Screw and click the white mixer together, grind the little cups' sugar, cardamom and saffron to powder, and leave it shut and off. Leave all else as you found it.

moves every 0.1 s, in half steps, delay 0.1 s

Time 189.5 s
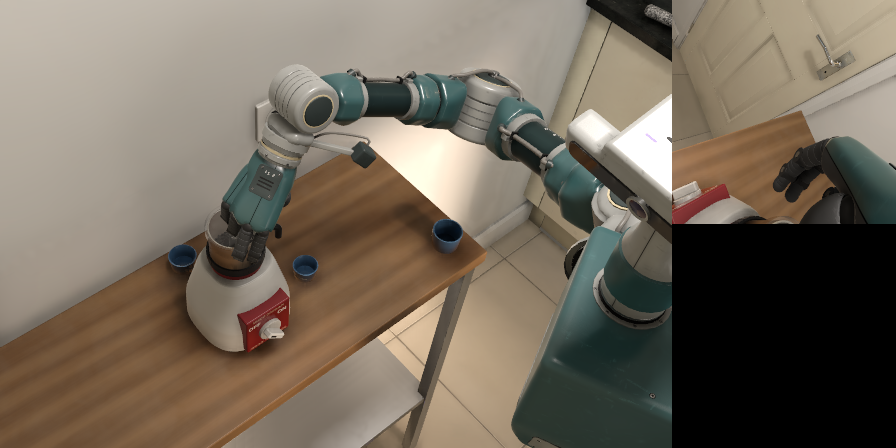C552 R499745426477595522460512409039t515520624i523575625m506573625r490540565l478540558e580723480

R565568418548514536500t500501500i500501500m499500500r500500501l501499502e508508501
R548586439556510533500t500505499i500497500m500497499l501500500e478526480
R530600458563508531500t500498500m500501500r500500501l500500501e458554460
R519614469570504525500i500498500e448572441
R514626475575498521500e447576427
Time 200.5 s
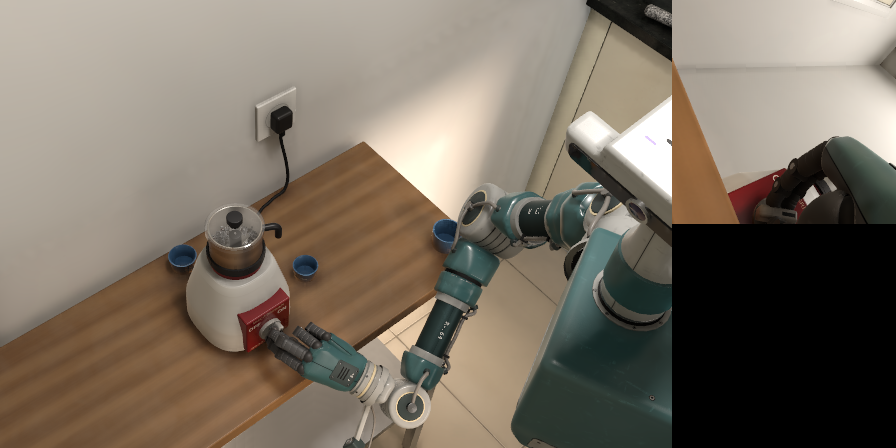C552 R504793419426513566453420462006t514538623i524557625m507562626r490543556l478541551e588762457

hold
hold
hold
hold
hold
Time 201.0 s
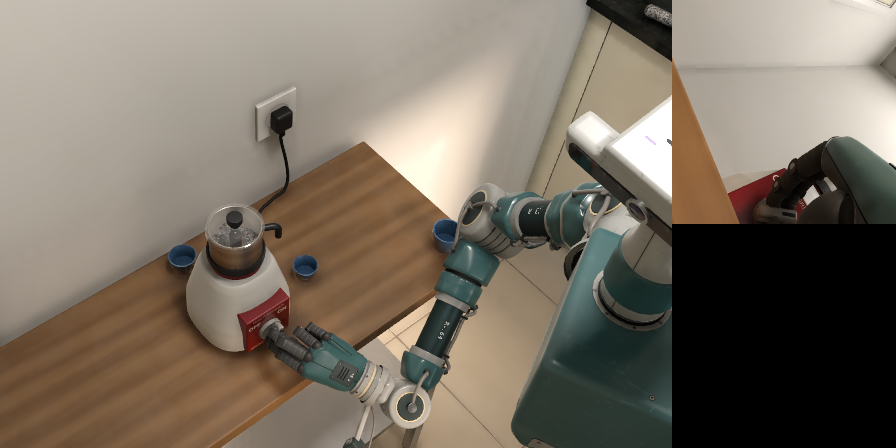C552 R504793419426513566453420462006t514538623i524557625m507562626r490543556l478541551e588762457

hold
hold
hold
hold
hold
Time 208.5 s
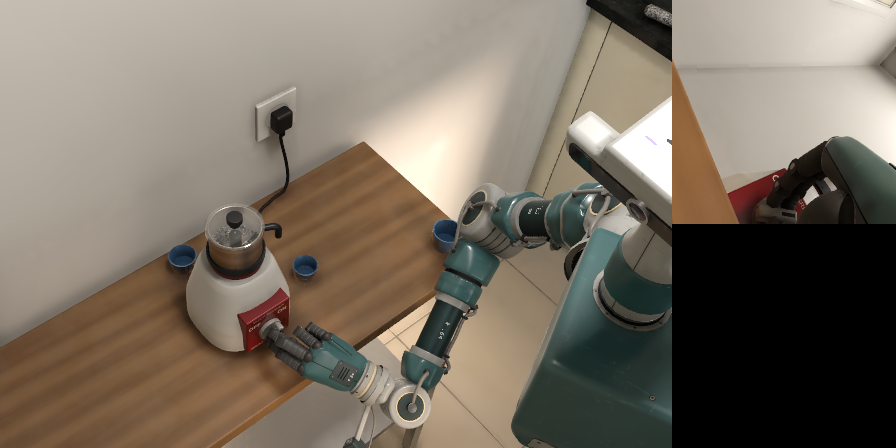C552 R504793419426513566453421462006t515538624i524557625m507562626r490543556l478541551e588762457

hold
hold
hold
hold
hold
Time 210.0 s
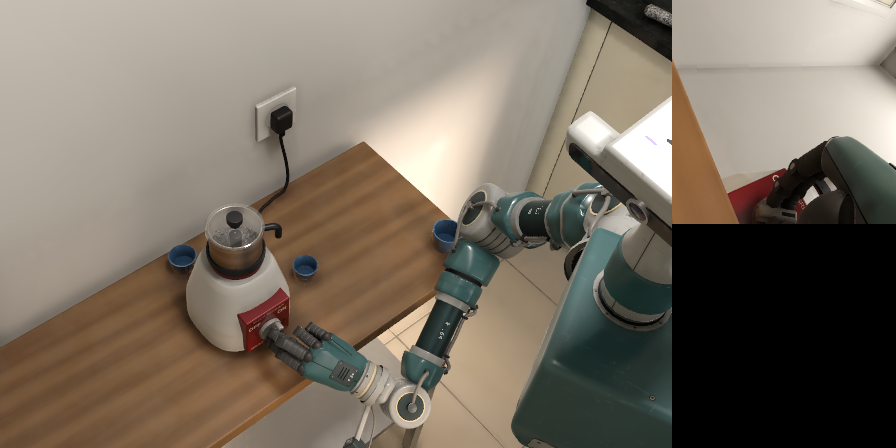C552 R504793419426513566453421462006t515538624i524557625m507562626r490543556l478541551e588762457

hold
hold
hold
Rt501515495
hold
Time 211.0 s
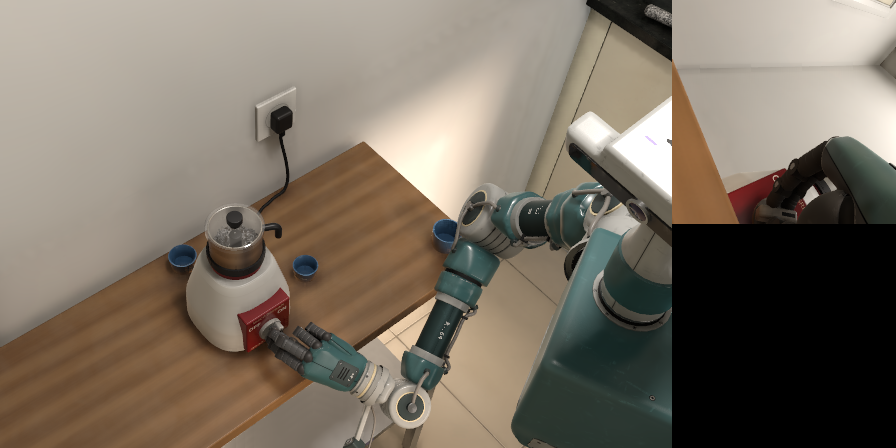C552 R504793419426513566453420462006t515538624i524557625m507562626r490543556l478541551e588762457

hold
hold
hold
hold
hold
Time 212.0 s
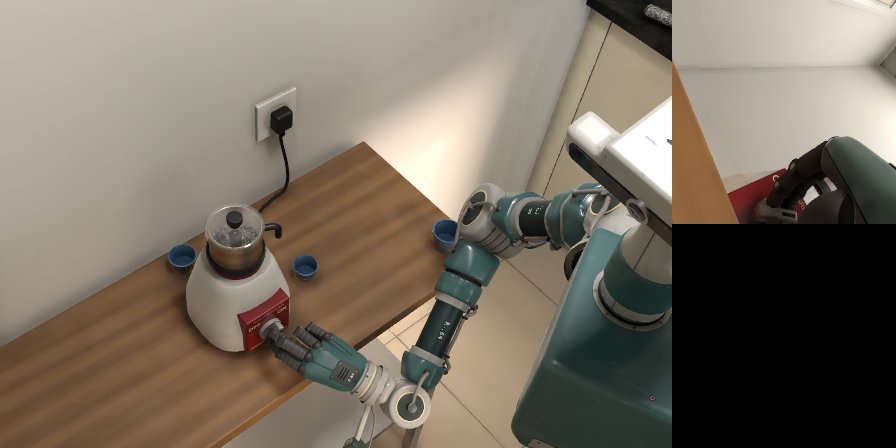C552 R504793419426513566453420462006t515538624i524557625m507562626r490543556l478541551e588762457

hold
hold
hold
R504500500503500497500
R503498499516500481500e495484517
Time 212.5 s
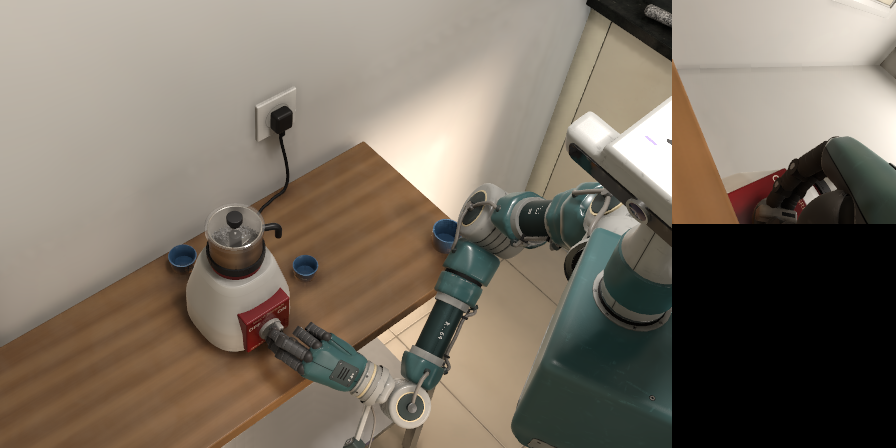C552 R504793419426513566452421461006t515538624i524557625m507562626r490543556l478541551e588762457

R503498499530502462500
R503498499546502443500
R501498498556500430500e493456540
R501498498560500425500
R501498498561500423500e466460521
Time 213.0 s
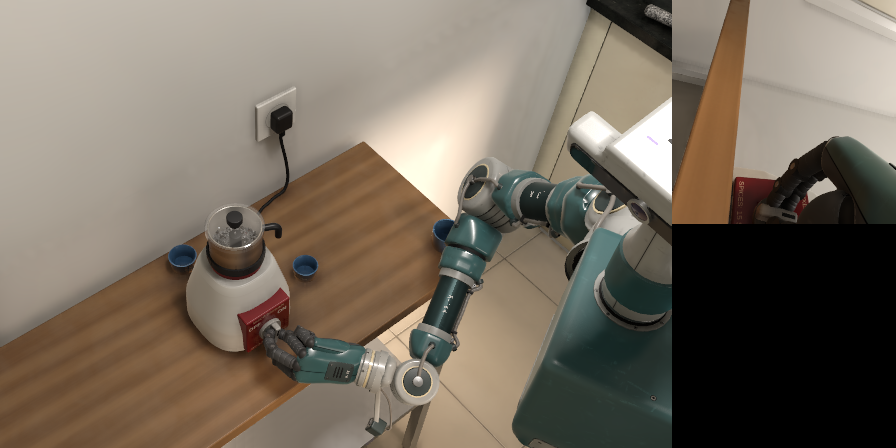C552 R504793419435520574424474440006t515538624i524557625m507561626r490543556l478541551e587753465

R501498498561500421500
R501498496561498421500e436466494
R500500496561498423500
R500500496560500425500t501512495i498488495m499495498
R501500496549500437500t501511496i498489496m499496499e433482467
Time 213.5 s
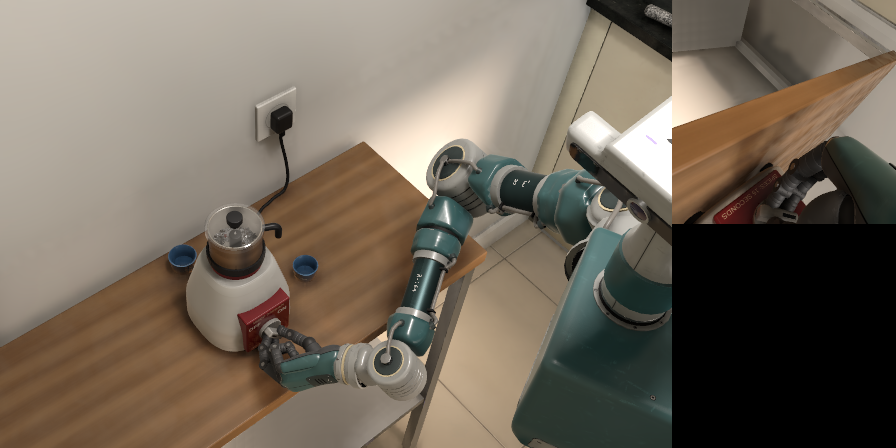C552 R504793419449516584436559450006t514538624i523557625m507561625r490543556l478541551e570745462

R501500498535500456500m499497499
R503498499518500477500t500514495i498487495
R504498500506502491500t499516494i498485494
Rt499517493
hold
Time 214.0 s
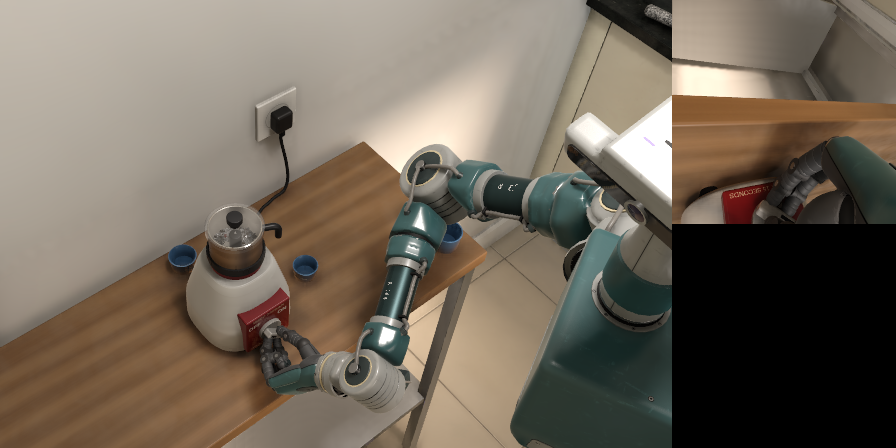C552 R503793419452513587451578461006t517537624i525558626m506559625r490543556l478541551e563744458

Rt498517494i497485494
hold
hold
hold
Rt497516493
R504500500500500500500t498510497i498491497m500499500
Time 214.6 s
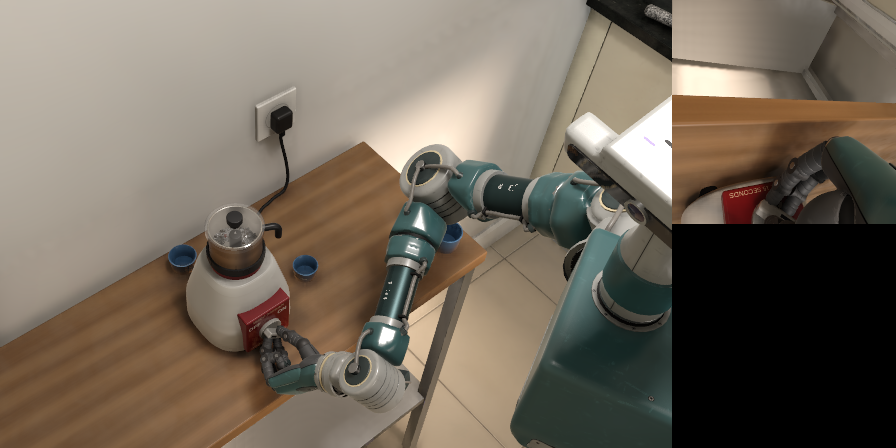C552 R503793419452513587451578461006t517538624i525559626m506559625r490543556l478541551e563744458

R504500500499500504500t500502500i500498500m500499500
R504500500495500507500t500499500i500501500m500501500
R503500499494500509500t500499500i500501500m500502500
R501500498494500509500t500498499i500501499m500502499
R501500496495500507500t500497500i500502500m500503500
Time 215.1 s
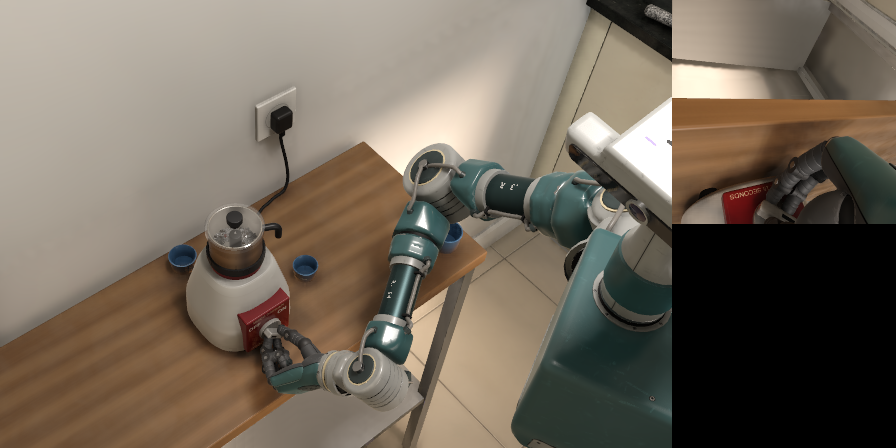C552 R504793419451513586448574459010t517536624i525561626m506561625r490543556l478541551e565744459

R506498490495500507500t500492500i500507499m500507500r500499502l500499501
R516498476496500505500t499487500i499511499m500511500r500497504l500499503
R524496462497500503500t499495500i499503499m500503500r500498506l501498506
R529486449492498503500t499494500i499504500m500505500r500499504l500500504
R525472441483496506500t499497500r500500502l500500502
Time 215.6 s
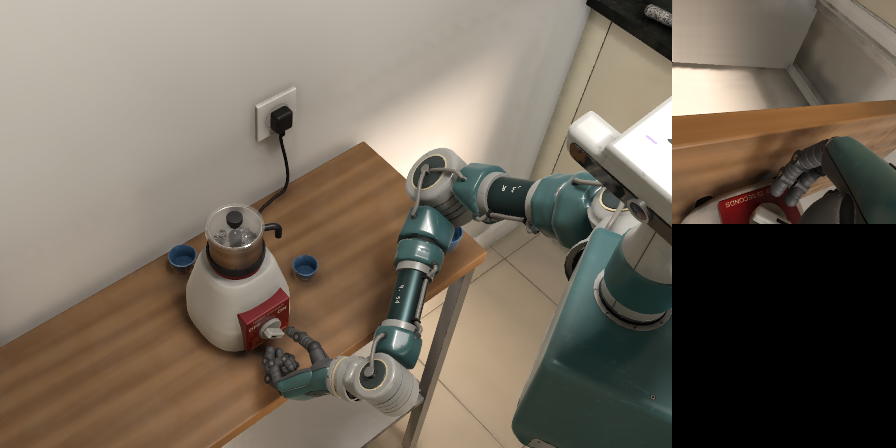C552 R507792414450515586445570456028t516526624i524569625m506569625r490540561l478540555e565747457

R515452439471494508500t499491500i500508500m500509500r500500502l500500502e496496499
R507442445464492509500t500496500i500503500m500503500e497488507
R502450456467492506500t500492500i500507500m500507500r500500502
R504468469477494504500t500490500i500510500m500510500r500500502l501500502
R500482483490496503500t500485500i500515500m500516500r500500502
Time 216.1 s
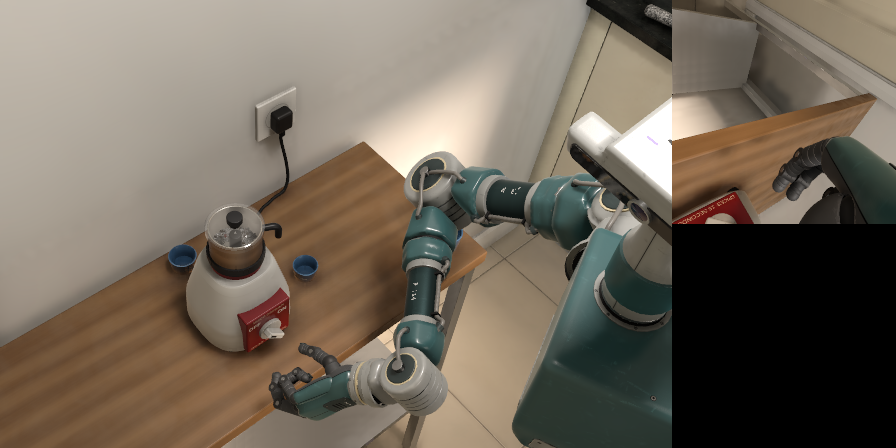C552 R510781400444533576444552435043t515518624i524576625m506577625r490540564l478540557e565746458

Rt500482500i500517500m500518500r500500502
Rt500481500i500516500m500518500
Rt500482498i500516499m500516500
hold
Ri500507499
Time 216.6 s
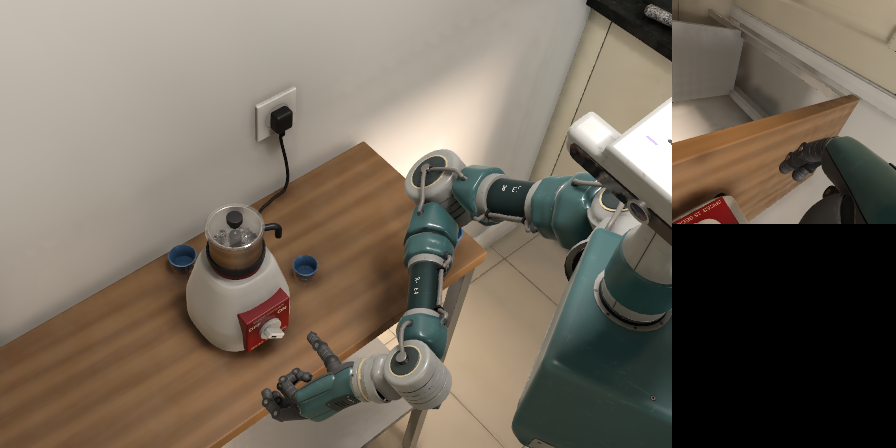C552 R510780399443535574445550434096t515492624i524602625m506604626r490540566l479540559e565746458

R501502496
Rt500499500
hold
R501500498
hold
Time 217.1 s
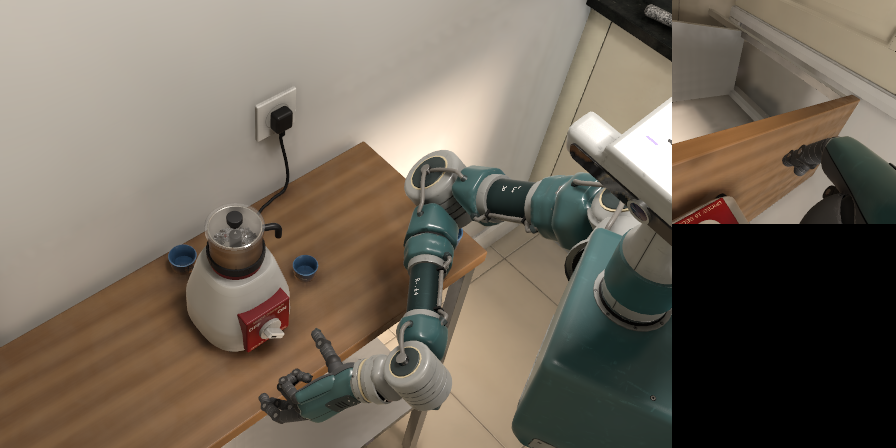C552 R510781399443535574445550434096t515487623i524606624m506606625r490540566l479540559e565746458

hold
hold
hold
hold
hold
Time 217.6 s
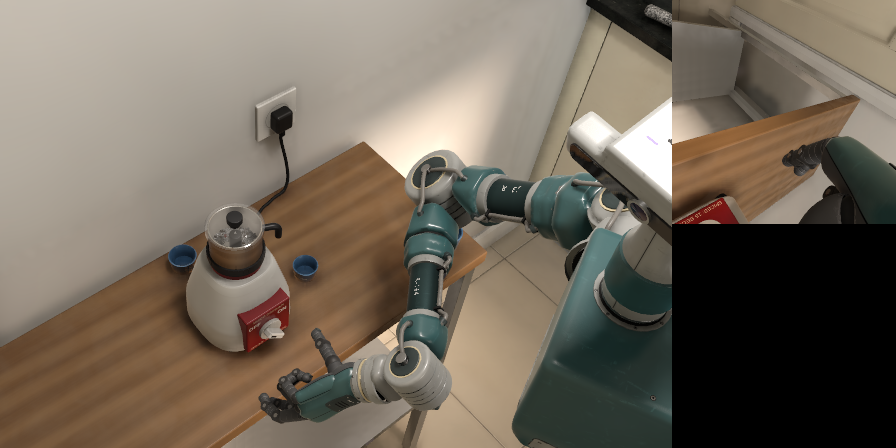C552 R510781399443535574445550434096t515488623i524606624m506606625r490540566l479540559e565746458

done
